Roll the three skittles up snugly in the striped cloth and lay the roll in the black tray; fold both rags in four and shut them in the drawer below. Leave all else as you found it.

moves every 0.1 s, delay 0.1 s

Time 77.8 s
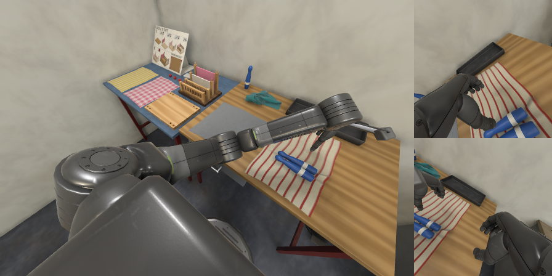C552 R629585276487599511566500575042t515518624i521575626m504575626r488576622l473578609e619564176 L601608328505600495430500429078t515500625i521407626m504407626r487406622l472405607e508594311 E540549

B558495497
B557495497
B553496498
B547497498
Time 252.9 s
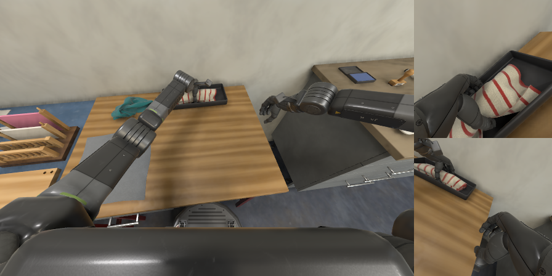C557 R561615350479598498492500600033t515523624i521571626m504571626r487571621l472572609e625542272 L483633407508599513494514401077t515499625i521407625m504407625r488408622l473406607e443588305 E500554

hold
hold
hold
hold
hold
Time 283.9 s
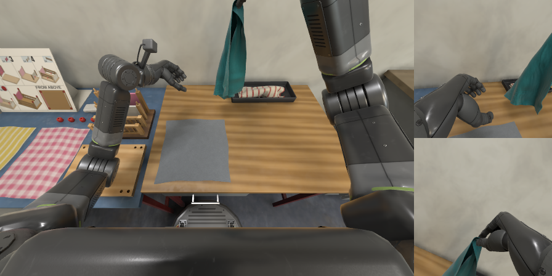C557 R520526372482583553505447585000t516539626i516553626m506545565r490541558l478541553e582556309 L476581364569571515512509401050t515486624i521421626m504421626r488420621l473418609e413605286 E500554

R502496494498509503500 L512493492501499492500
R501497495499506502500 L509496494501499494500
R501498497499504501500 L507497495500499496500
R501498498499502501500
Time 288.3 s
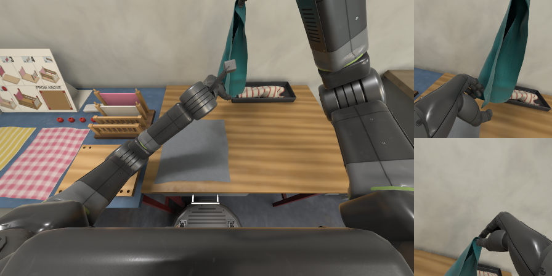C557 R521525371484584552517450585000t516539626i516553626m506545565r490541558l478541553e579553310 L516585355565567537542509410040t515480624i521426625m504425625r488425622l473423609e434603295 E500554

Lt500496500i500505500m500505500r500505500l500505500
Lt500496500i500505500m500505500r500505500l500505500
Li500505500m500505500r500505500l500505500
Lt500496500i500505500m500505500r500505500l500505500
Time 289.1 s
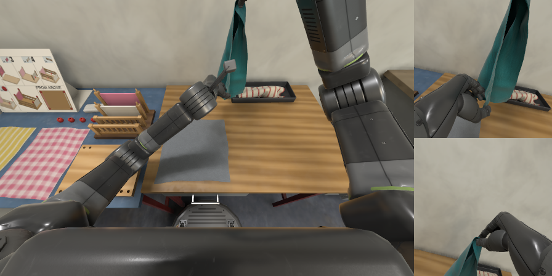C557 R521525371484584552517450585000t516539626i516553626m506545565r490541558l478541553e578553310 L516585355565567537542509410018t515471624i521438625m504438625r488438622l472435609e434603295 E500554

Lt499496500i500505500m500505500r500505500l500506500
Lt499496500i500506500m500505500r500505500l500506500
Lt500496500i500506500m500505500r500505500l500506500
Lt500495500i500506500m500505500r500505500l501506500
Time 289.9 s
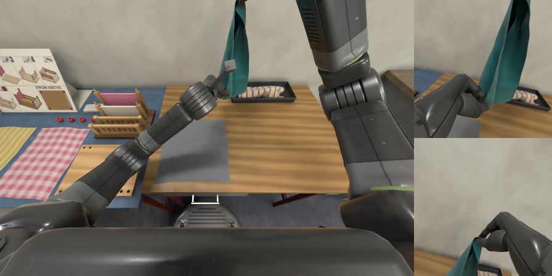C557 R521525371484584552517450585000t516539626i516553626m506545565r490541558l478541553e578553310 L516585355565567537542509410000t515463625i521449626m504450626r488450622l473450610e434603295 E500554

Lt500494499m500502499
Lt501488496i499508497m500504498
Lt502483494i499511496m501506497
Lt502481493i499512496m501506497
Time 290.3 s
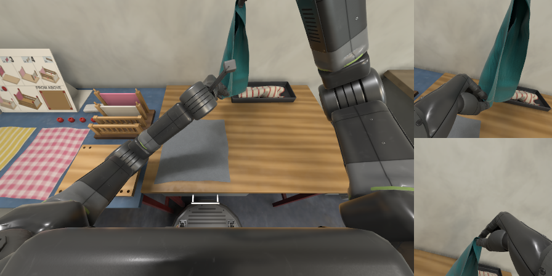C557 R521525371484584552517450585000t516539626i516553626m506545565r490541558l478541553e578553310 L516585355565567537542509410000t515462626i521449626m504452626r488453622l473451610e434603295 E500554

hold
hold
hold
hold
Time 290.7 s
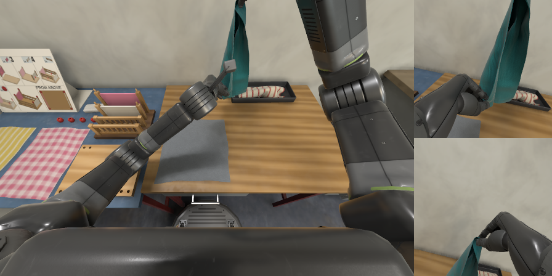C557 R521525371484584552517450585000t516539626i516553626m506545565r490541558l478541553e578553310 L516585355565567537542509410000t515461625i522449626m504453626r488453622l473451610e434603295 E500554

hold
hold
hold
hold
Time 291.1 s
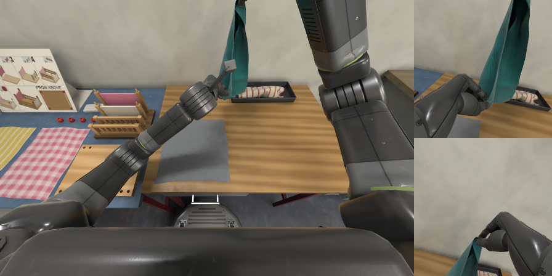C557 R521525371484584552517450585000t516539626i516553626m506545565r490541558l478541553e578553310 L516585355565567537542509410000t515461625i522449626m504453626r488453622l473451610e434603295 E500554

hold
hold
hold
hold
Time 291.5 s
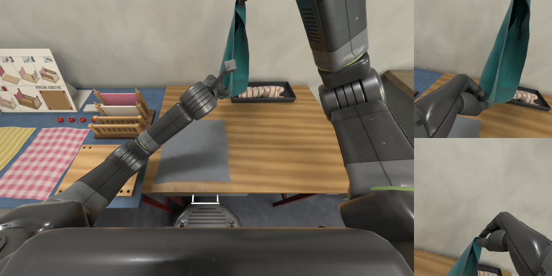C557 R521525371484584552517450585000t516539626i516553626m506545565r490541558l478541553e578553310 L516585355565567537542509410000t515461625i522449626m504453626r488453622l473451610e434603295 E500554

hold
hold
R500500499 L495499500500500501500
R500502499 L489499500500501502500
R501504498500499500500 L481498500501501504500
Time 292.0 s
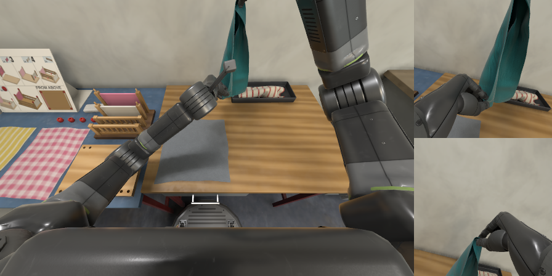C557 R521525371484584552517450585000t516539626i516553626m506545565r490541558l478541553e578553310 L515585355565567537542509410000t515461625i522449626m504453626r488453622l473451610e434603295 E500554

R501505498499498500500 L477497500501502506500
R501506498499498500500 L473496501501502507500
R502506499498498500500 L473494501501503507500
R502507499498498500500 L472494501501503507500e475490501
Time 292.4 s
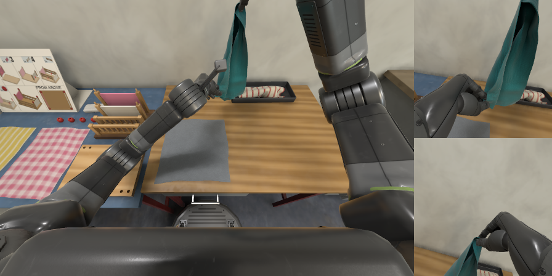C557 R522528371483584551516451586000t516539626i516553626m506545565r490541558l478541553e580555310 L507585356561571537540513409000t515461625i522449626m504453626r488453622l473451610e427601294 E500554

R503507499498498500500 L473493502502503508500e475488502
R502507498499498500500 L474491503502503508500e477487502
R502506498499498500500 L475490503501502508500
R502506498499497500500 L475488503501502508500
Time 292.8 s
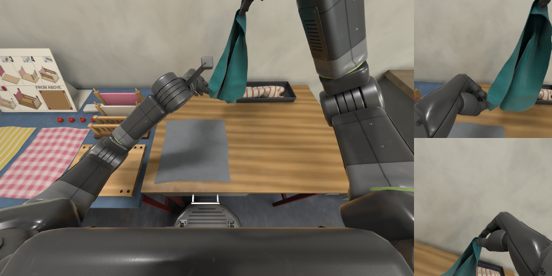C557 R523531370482585549514453587000t516539626i516553626m506545565r490541558l478541553e582557309 L497583357555576536534519408000t515461625i522449626m504453626r488453622l473451610e418597295 E500554

R502507499 L477488503501503508500
R503507499499498501500 L478487503501503507500
R502507498498498501500 L479487503501503507500
R502507498498497500500 L480485504502502508500
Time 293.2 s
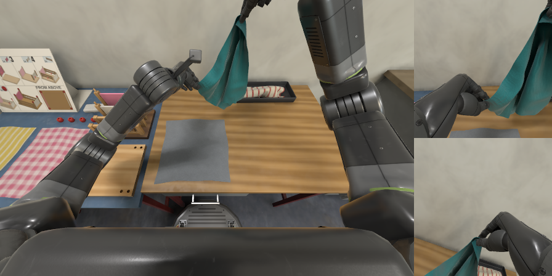C557 R524534370480586547511454588000t516539626i516553626m506545565r490541558l478541553e583560308 L488579358548581535529523407000t515461625i522449626m504453626r488453622l473451610e412593295 E500554

R502507498 L481484504502503508500
R503507499499498500500 L482484505501503508500
R503507499498498500500 L483483505501503507500
R503507499498498500500 L484482505501502507500
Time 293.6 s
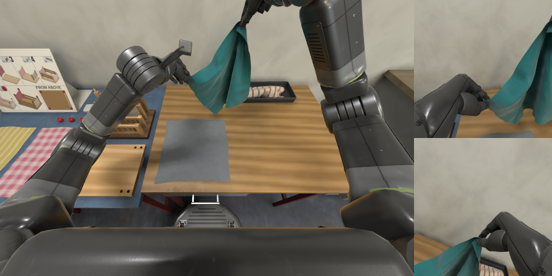C557 R525537370479587545508456589000t516539626i516553626m506545565r490541558l478541553e585562307 L480574360541584535523528407000t515461625i522449626m504453626r488453622l473451610e407587296 E500554

R503507499498498500500 L485481504502502508500e490481504
R502507498499498501500 L487480505502502508500
R502506498499497501500 L488480505502503508500
R503507498499497500500 L489479505501503507500
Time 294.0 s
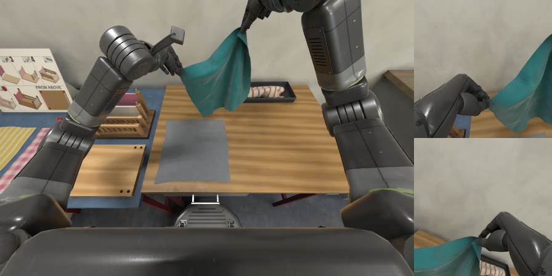C557 R526540370477588542506458591000t516539626i516553626m506545565r490541558l478541553e586564306 L474567363533588536517532407000t515461625i522449626m504453626r488453622l473451610e403580298 E500554

R503507499499498500500 L489479505501503508500
R503507499499498500500 L491478506501502508500
R502506498499498500500 L492478506502502508500
R503507498498498500500 L494477506502503507500
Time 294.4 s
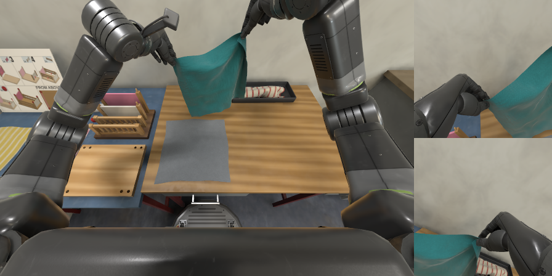C557 R526543370476588540503460591000t516539626i516553626m506545565r490541558l478541553e588567305 L469560365525590536510534407000t515461625i522449626m504453626r488453622l473451610e402573300 E500554

R502507498498498500500 L495477506501503507500
R502506499 L497478505501502507500
R502505499499498500500 L499481504501502506500
R502504499 L500486503501501504500
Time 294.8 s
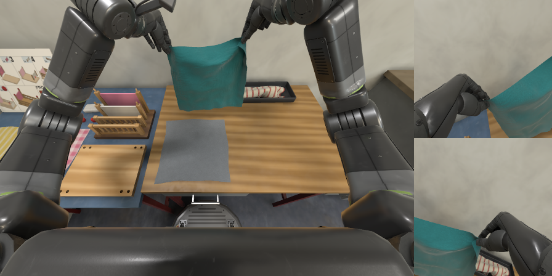C557 R527546369475589537501462592000t516540626i516553626m506545565r490541558l478541553e589568304 L467551368518591536504536407000t515461625i522449626m504453626r488453622l473451610e403566303 E500554

L500490502501501503500
R501500499
hold
L500498499
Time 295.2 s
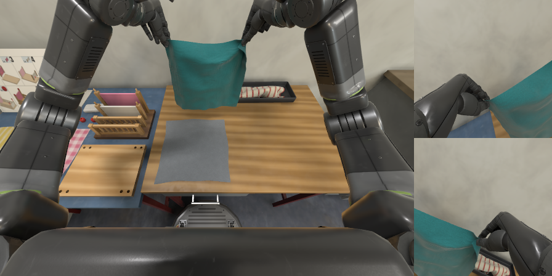C557 R528548369474589536500462593000t516540626i516553626m506545565r490541558l478541553e590569303 L467548369514592537501537407000t515461625i522449626m504453626r488453622l473451610e404563304 E500554

hold
hold
hold
hold
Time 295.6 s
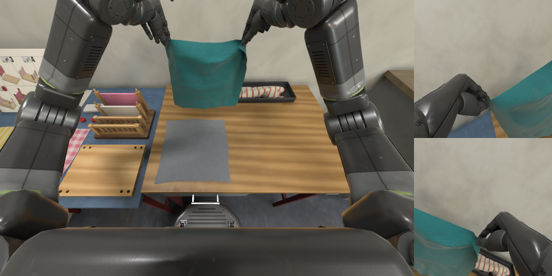C557 R528548370474589536500462593000t516540626i516553626m506545565r490541558l478541553e590569303 L467547369514592537501537407000t515461625i522449626m504453626r488453622l473451610e404563304 E500554

hold
hold
hold
hold
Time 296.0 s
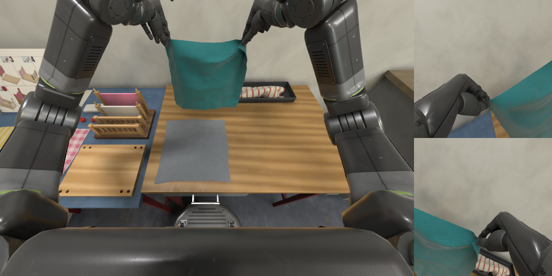C557 R528548370474589536500462593000t516540626i516553626m506545565r490541558l478541553e590569303 L467547369514592537501538407000t515461625i522449626m504453626r488453622l473451610e404563304 E500554

hold
hold
hold
hold
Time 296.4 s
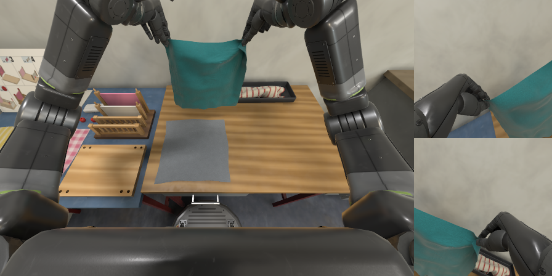C557 R528548370474589536500462593000t516540626i516553626m506545565r490541558l478541553e590569303 L467548369514592537501538407000t515461625i522449626m504453626r488453622l473451610e404563304 E500554

hold
hold
hold
hold
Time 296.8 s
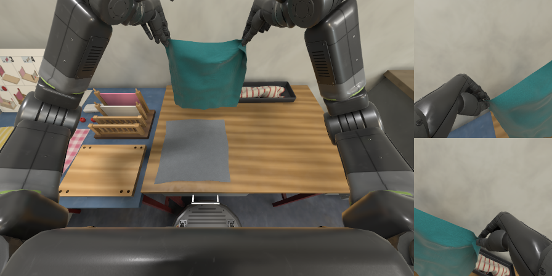C557 R528548370474589536500462593000t516540626i516553626m506545565r490541558l478541553e590569303 L467548369514592537501538407000t515461625i522449626m504453626r488453622l473451610e404563304 E500554

hold
hold
hold
hold
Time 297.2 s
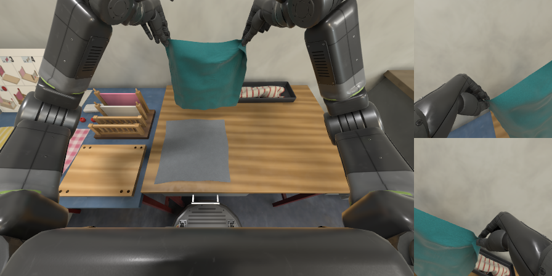C557 R528548370474589536500462593000t516540626i516553626m506545565r490541558l478541553e590569303 L467548369514592537501538407000t515461625i522449626m504453626r488453622l473451610e404563304 E500554

hold
hold
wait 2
B499498500
B495493500
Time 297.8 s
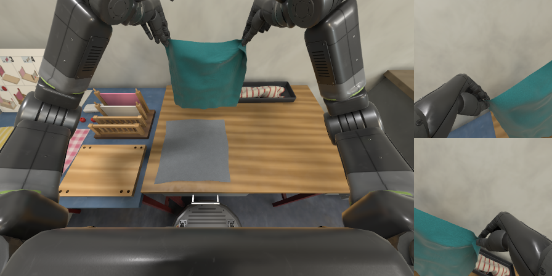C557 R528548370474589536500462593000t516540626i516553626m506545565r490541558l478541553e590569303 L467548369514592537501538407000t515461625i522449626m504453626r488453622l473451610e404563304 E500554

B488486500
B481477501
B475470501
R504498496 B470463501
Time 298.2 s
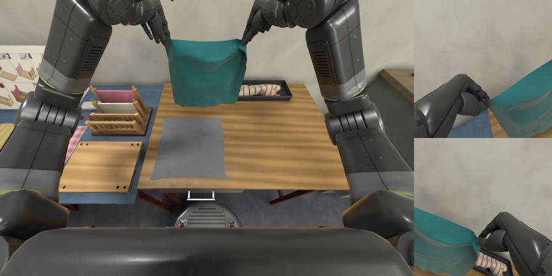C558 R528548369474590536500462593000t516540626i516553626m506545565r490541558l478541553e590569303 L467548369514592537501537407000t515461625i522449626m504453626r488453622l473451610e404563305 E500554

B465457501
B461452502
B458449502
B456447502
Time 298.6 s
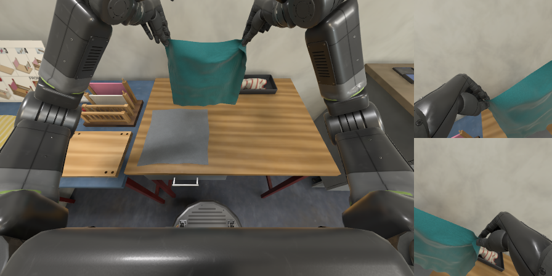C557 R528548369474590536500462593000t516540626i516553626m506545565r490541558l478541553e588569304 L467548369514592537501537407000t515461625i522449626m504453626r488453622l473451610e402563306 E500554

B456446501
B456446501
B457448502
B458450502
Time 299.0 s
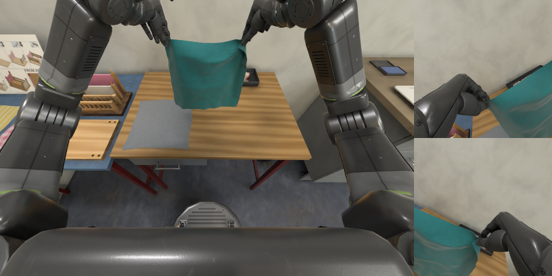C557 R528547370474589537500462593000t516540626i516553626m506545565r490541558l478541553e587569306 L467547369514592537501538407000t515461625i522449626m504453626r488453622l473451610e401563307 E500554

B462455502
B467459501
B472465501
B477471501
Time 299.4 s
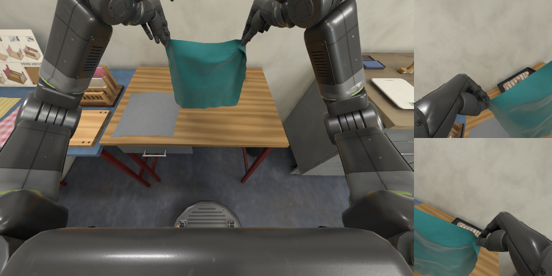C557 R528547370474589537500462593000t516540626i516553626m506545565r490541558l478541553e587570305 L467547370514592537501538407000t515461625i522449626m504453626r488453622l473451610e402563307 E500554

B483479501
B490488500
hold
hold
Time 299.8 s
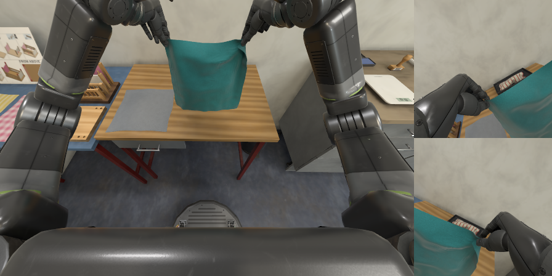C557 R527547370474589537500462593000t516540626i516553626m506545565r490541558l478541553e588569304 L466547370513592537501538407000t515461625i522449626m504453626r488453622l473451610e403563305 E500554

hold
hold
hold
hold
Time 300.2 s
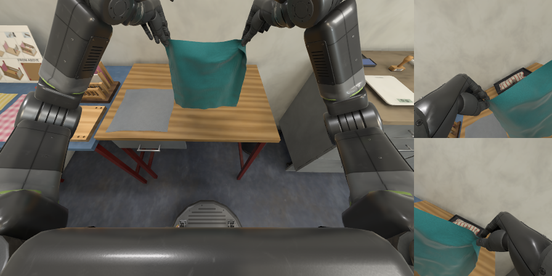C557 R528548369474590536500462593000t516540626i516553626m506545565r490541558l478541553e590569302 L467548369514592537501537407000t515461625i522449626m504453626r488453622l473451610e405563304 E500554

hold
hold
hold
hold
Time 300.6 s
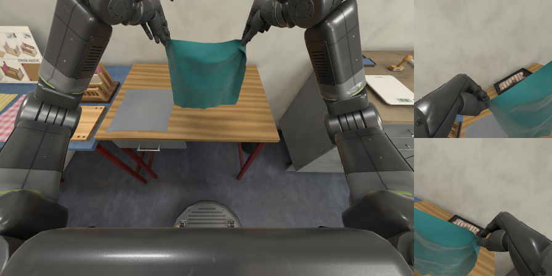C557 R528548370474589536500462593000t516540626i516553626m506545565r490541558l478541553e590569303 L467547369514592537501538407000t515461625i522449626m504453626r488453622l473451610e404563304 E500554

hold
hold
hold
hold
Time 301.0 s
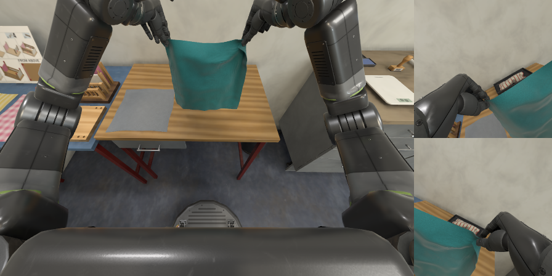C557 R528548369474589536500462593000t516540626i516553626m506545565r490541558l478541553e590569303 L467547369514592537501538407000t515461625i522449626m504453626r488453622l473451610e404563304 E500554

hold
hold
R501501503 L501501503
R502503508499500500500 L501503508499500500500
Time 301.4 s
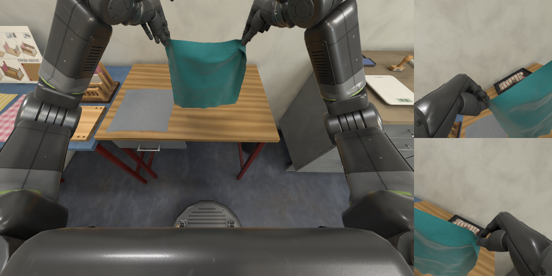C557 R528548370474589536500462593000t516540626i516553626m506545565r490541558l478541553e590569303 L467548369514592537501538407000t515461625i522449626m504453626r488453622l473451610e404563304 E500554

R503506515 L503506516
R503508520498500500500 L503508521498500500500
R504510524498501500500 L504510525498501500500
R504510526498501500500 L504510527498501500500
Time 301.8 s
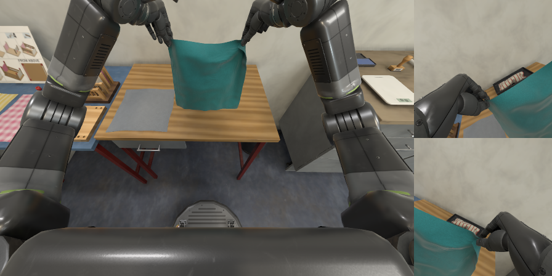C557 R529551376474590534500464593000t516540626i516553626m506545565r490541558l478541553e589570303 L468550376514593535501535406000t515461625i522449626m504453626r488453622l473451610e407563305 E500554

R504510526498501500500 L504510527498501500500
R504510526498500500500 L505510527
R505509524498500500500 L504509524498500500500
R504508521 L504508521
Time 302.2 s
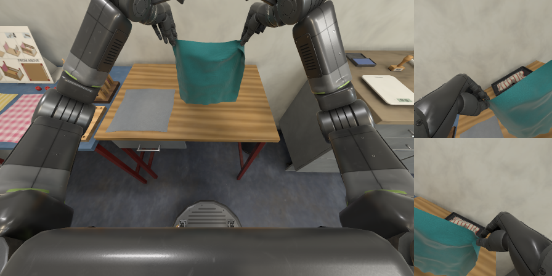C557 R531555386474591531500468595000t516540626i516554626m506545565r490541558l478541553e586570304 L470555387514594532499533405000t515461625i522449626m504453626r488453622l473451610e411563307 E500554

R503505514499501500500 L502505515499500500500
R502504508 L501504509
R501505502499501500500 L500505502499500500500
R500509497499500500500 L500509497
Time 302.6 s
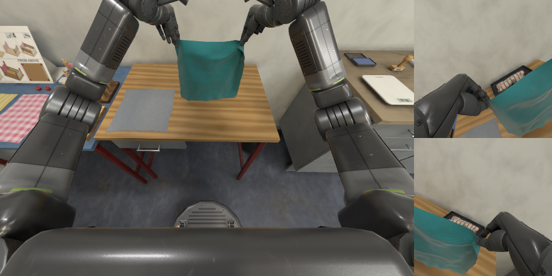C557 R532558392475592530501469595000t516540626i516554626m506545565r490541558l478541553e584569305 L470557392514594530499531405000t515461625i522449626m504453626r488453622l473451610e415563309 E500554

R499515493497500500500 L500516492498500500500
R500521489496500500500 L500521489497500500500
R500524486495500500500 L500524487495500500500
R500525485496500500500 L500525485495500500500e492511494
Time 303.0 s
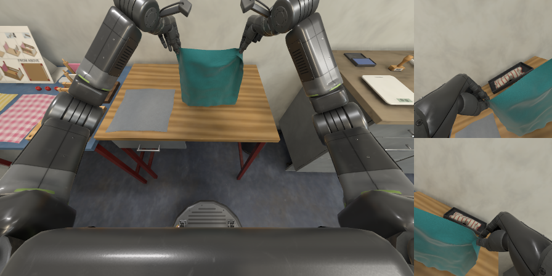C557 R532564389475593526501473596000t516540626i516554626m506545565r490541558l478541553e585572304 L471564390514595527499528404000t515461625i522449626m504453626r488453622l473451610e414566308 E500554

R500524484495500500500 L500525483495500500500
R500525482495500500500 L500525482495500500500
R500524480494500500500 L499524481494500500500
R500524480495500500500 L500523480494500500500
